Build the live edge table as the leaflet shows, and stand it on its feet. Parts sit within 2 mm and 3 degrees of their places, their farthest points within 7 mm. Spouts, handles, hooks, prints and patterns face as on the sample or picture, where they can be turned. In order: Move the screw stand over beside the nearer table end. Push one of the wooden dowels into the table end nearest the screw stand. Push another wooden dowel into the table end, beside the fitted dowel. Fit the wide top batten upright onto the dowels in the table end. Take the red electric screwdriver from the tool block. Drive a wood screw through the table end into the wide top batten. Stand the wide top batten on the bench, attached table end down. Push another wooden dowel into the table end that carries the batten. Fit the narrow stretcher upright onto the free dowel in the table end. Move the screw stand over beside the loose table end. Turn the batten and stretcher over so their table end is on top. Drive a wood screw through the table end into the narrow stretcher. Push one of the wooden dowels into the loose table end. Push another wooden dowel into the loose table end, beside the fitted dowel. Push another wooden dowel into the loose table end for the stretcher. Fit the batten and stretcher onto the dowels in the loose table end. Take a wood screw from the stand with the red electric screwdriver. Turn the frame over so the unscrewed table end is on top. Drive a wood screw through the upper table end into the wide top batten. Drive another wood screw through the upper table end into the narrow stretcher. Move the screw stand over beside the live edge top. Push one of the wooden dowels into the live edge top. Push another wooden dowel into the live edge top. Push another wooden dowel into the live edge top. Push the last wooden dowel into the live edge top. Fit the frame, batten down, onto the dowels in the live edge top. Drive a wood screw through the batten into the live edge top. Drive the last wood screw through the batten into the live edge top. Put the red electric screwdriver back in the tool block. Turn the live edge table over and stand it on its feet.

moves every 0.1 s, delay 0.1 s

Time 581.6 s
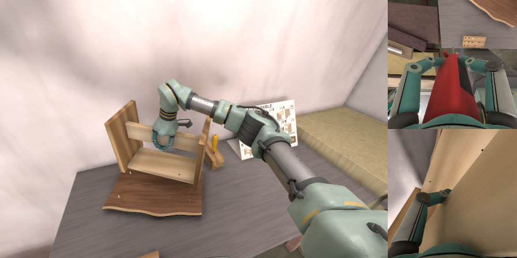C535 R460609366480598499488496401000t500492645i505502645m495502645e538562337 L402546286499600501565500576039t500524645i519483646m469491646e369508226 E481535

R474508480496489495500
R486510487498494497500
R495510492499497499500
R501507497500499500500
R503503498
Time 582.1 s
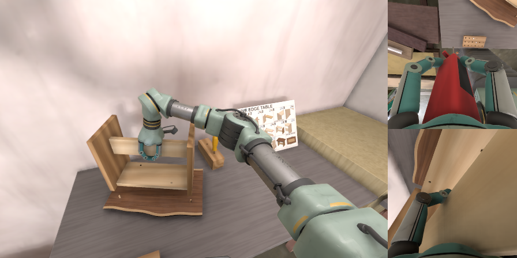C535 R455616362484598493496493400000t500492645i505502645m495502645e529564336 L402546286499600501565500576039t500524645i519483646m469491646e369508226 E481535

R502498498
hold
hold
hold
hold
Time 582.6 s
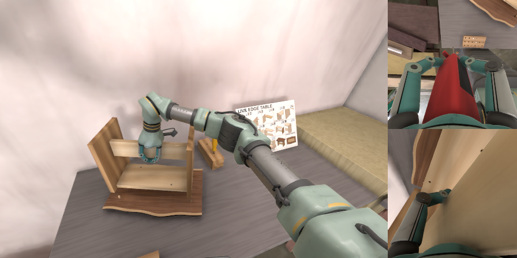C535 R454617362484598494496493400000t500492645i505501645m495502645e529565336 L402547286499600501565500576039t500524645i519483646m469491646e369509226 E481535

hold
hold
hold
hold
hold
R502495498
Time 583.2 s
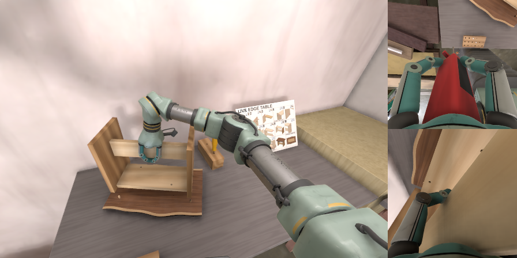C535 R454617362483598494496493400000t500492645i505501645m495502645e529565335 L402546286499600501565500576039t500524645i519483646m469491646e369508226 E481535

R503498498
R503503498500500499500
R503505498
R503507498
R503507498
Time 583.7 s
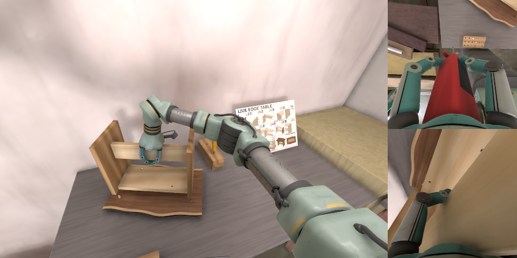C535 R455622362484599493496492400000t500492645i505501645m495502645e528568335 L402546286499600501565500576039t500524645i519483646m469491646e369508226 E481535

R503508499501500499500
R503507499
R503505498
R502502498
R502499498
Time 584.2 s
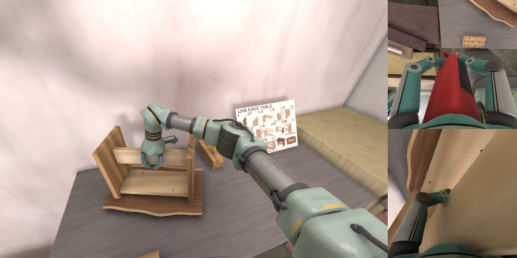C535 R455628362485599493496493400000t500492645i505501645m495502645e528571334 L402546286499600501565500576039t500524645i519483646m469491646e369508226 E481535

R502498498500501500500
R503498498
R503498498
R502497498
R502497499
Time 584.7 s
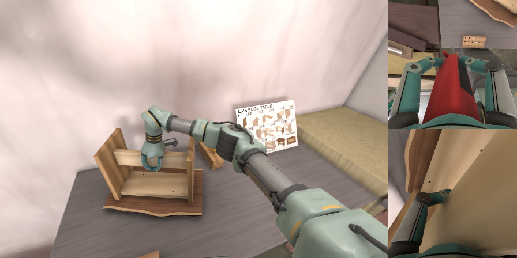C535 R455630362485599493495492400000t500492645i505501645m495502645e528573334 L402546286499600501565500576039t500524645i519483646m469491646e369508226 E481535

R502498498
hold
hold
R503500499
R503502499
R503504498
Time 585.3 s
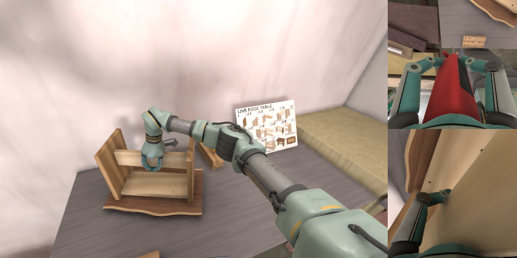C535 R455631363485599493495492400000t500492645i505501645m495502645e527573335 L402546286499600501565500576039t500524645i519483646m469491646e369509227 E481535

R502507498500500500500
R502509499
R502511499
R502513498
R502515498
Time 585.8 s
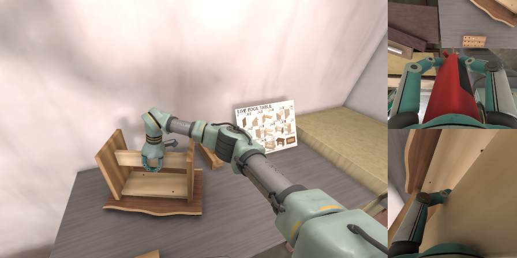C535 R454632363485599494496493400000t500493644i505502645m496502645e526574335 L401546286499600501565500576039t500524645i519483646m469491646e369509228 E481535

R502518498
R502519498
R503521498 Lt499468480i463524469m548521466
R503521498
R502521498
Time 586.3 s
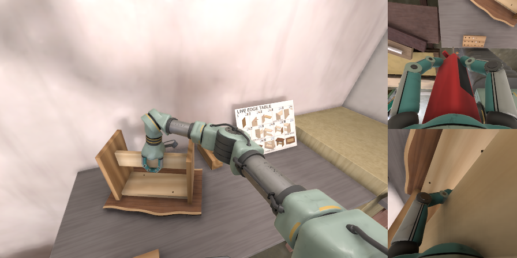C535 R454633364486599494496493400000t500493644i505502645m495502645e525574336 L401546287499600501565500576039t500524645i520483646m469490646e369509229 E481535

hold
hold
R503521498
R503522498
R503523498
R502523498
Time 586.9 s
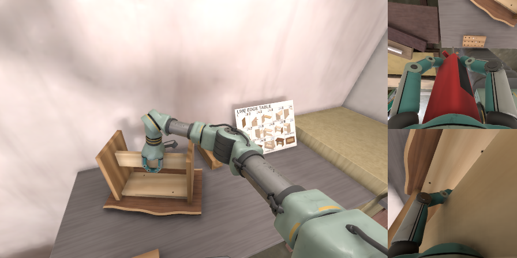C535 R454634365486599494496493400000t500493644i505502645m496502645e524574336 L401546287499600501565500576039t500524645i520483646m469490646e368509229 E481535

R502523498
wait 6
R503519498
R503515498
R502509498
R502503498
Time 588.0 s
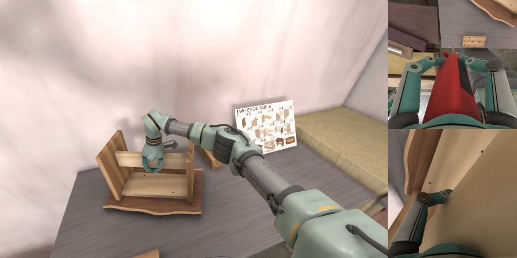C535 R454634364486599494496493400000t500493644i505502645m496502645e525574335 L401547287499600501565500576039t500524645i520483646m469490646e369509229 E481535

R502499498
R502496498
R502495498
hold
hold
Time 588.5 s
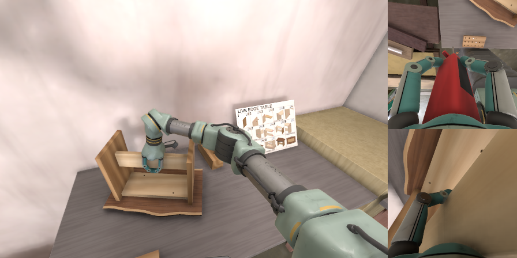C535 R455633362486599493495492400000t500493644i505502645m496502645e527574334 L401546286499600501565500576039t500524645i520483646m469490646e369508227 E481535

R503495498501500499500
R503494498502500496500
R503492497502500493500
R503491497503501492500
R504490497503501492500
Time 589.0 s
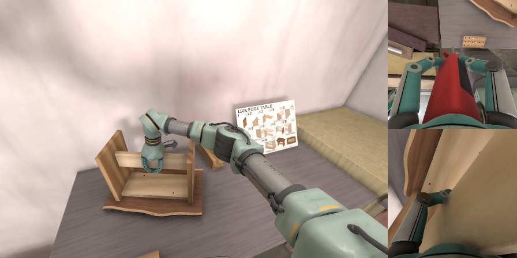C535 R455633362492600495495494400000t500493645i505502645m495502645e524571333 L402546286499600501565500576039t500524645i520483646m469490646e369508226 E481535

R504489497504501494500
R504489497503500496500e490498497
Re492500498
Lt499468480i463523470m547523466
hold
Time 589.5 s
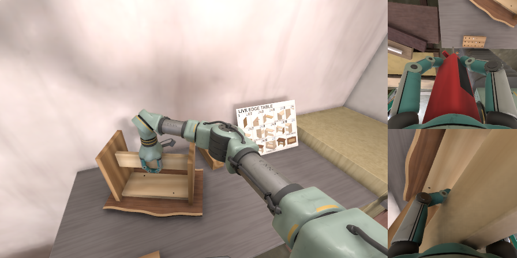C535 R456633361499600497495497400000t500492645i505501645m495501645e522571332 L402546285499600501565500576039t500524645i520483646m469490646e370508226 E481535

hold
hold
R503494498i463480459m536481460
Rt500519485i474486475m525487476
Rt500493498i502502496m498502496
Rt500476501i524515501m476515501
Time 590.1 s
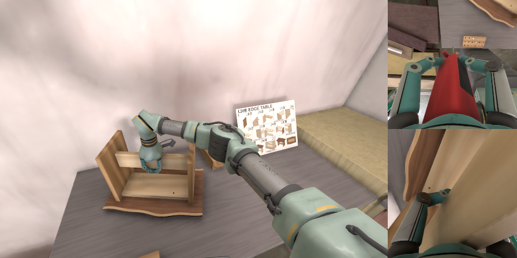C535 R456633362499600498495498400001t500488644i506502643m494502643e521571333 L402546286499600501565500576039t500524645i519483646m469491646e369508226 E481535

Rt500472502i528518502m472518502
Rt500475502i529518503m472518503
Rt500490500i513508501m488508501
Rt500499501i503502501m497502501
R501500499t500502500
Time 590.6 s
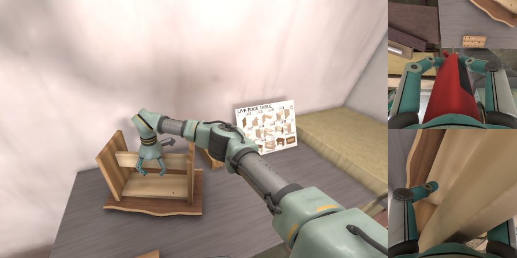C535 R456632363499600498494498400061t500462646i533520646m467520646e521571334 L401546286499600501565500576039t500524645i519483646m469491646e369509227 E481535

Ri498498500m502498500
Rt500501500
Ri499499500m501499500
hold
hold
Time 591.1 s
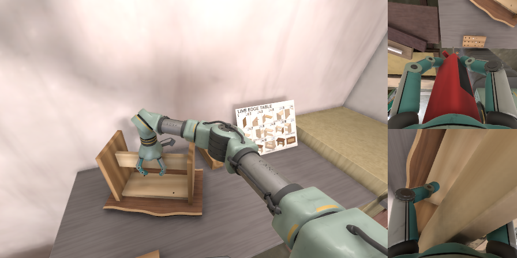C535 R456632362499600498494498400056t500464647i531518647m469518647e521571334 L402546286499600501565500576039t500524645i519483646m469491646e369508227 E481535

hold
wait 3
R503498498
hold
hold
hold
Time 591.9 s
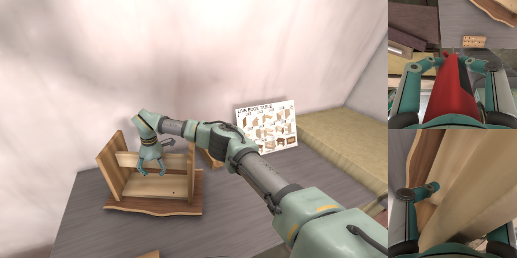C535 R456632362499600498495498400056t500464647i531518647m469518647e521571334 L402546286499600501565500576039t500524645i519483646m469491646e369509227 E481535

R502498499
R502496499
R502493499
R502489499
R502481499
R502471499
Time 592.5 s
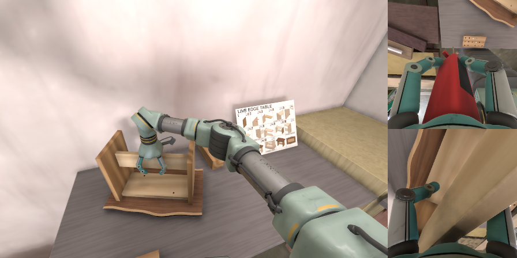C535 R456627362499600498495498400056t500464647i531518647m469518647e521569334 L402546286499600501565500576039t500524645i519483646m469491646e369508227 E481535

R502457500
R503447500
R508441502
R515441503
R525444507
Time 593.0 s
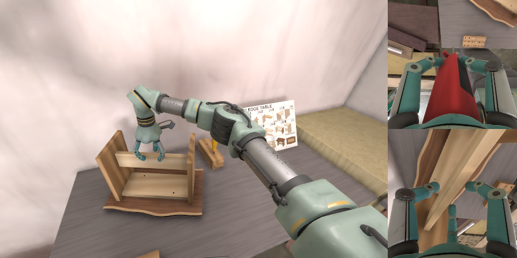C535 R458606363499600499494499400056t500464647i531518647m469518647e524553335 L402546286499600501565500576039t500524645i519483646m469491646e369509227 E481535

R534448510
R543453513
R548457514
R546463514
R540469512
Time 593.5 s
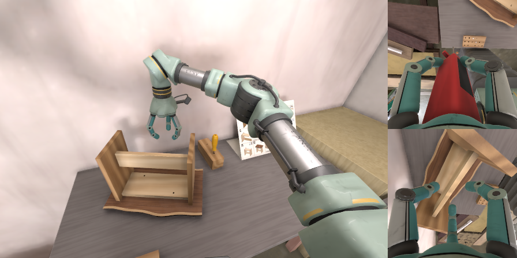C535 R478583370499600499495499400056t500464647i531518647m469518647e538539337 L401546286499600501565500576039t500524645i519483646m469491646e369508227 E481535

R529477508
R520484505
R511491502
hold
hold
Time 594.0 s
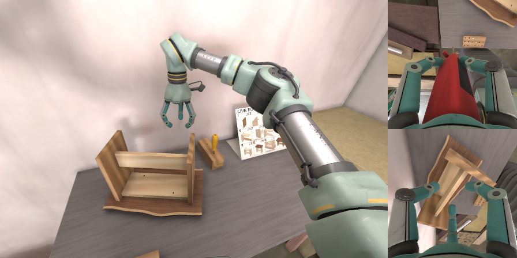C535 R484578373499600498495498400056t500464647i531518647m469518647e544534336 L401546286499600501565500576039t500524645i519483646m469491646e369509227 E481535

hold
B500503500
B500510500
B500521500
B500533500
B500543501
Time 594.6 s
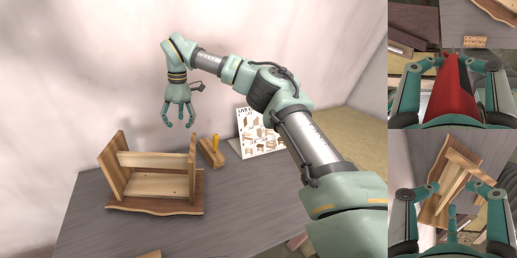C535 R484578372498600498495498400056t500464647i531518647m469518647e538534334 L401546286498600501565501576039t500524645i519483646m469491646e364509225 E481535

R492498495500500499500 B500550501
B500555501
B500558500
B500558500
B500555500
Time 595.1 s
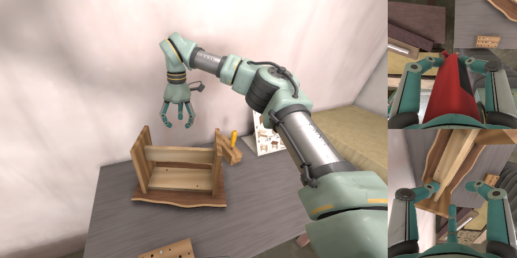C535 R485578372500600498494498400056t500464647i531518647m469518647e541534335 L401547286499600501565500576039t500524645i519483646m469491646e367509226 E481535

B500550501
B500543501
B500535501
B500525500
B500514500
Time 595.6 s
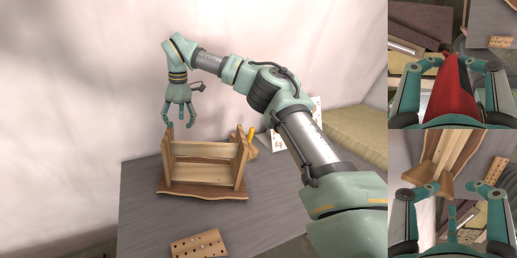C535 R486578373500600498494498400056t500464647i531518647m469518647e546534337 L402547286499600501565500576039t500524645i519483646m469491646e371508228 E481535

hold
hold
hold
hold
hold
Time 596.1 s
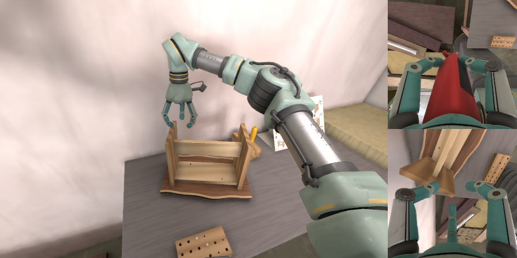C535 R484578372499600498494498400056t500464647i531518647m469518647e542534336 L401546286498600501565500576039t500524645i519483646m469491646e368508227 E481535

L496499497
hold
hold
hold
hold
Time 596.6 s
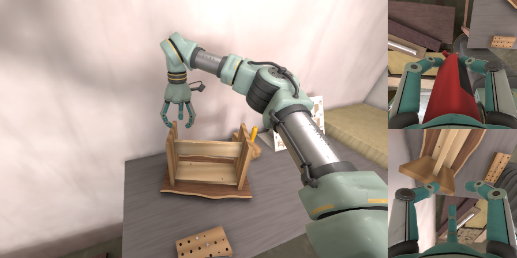C535 R485578372499600498494498400056t500464647i531518647m469518647e544534336 L402547286499600501565500576039t500524645i519483646m469491646e369509227 E481535

R501501504502498500500t500505500i495498500m504497500
R497503510504495500500
R492507520508491500500t500505500i495497500m504498500 L500498498
R490511530512488501500t500505500i495497500m505498500
R487515541516484500500t500505500i495497500m505498500
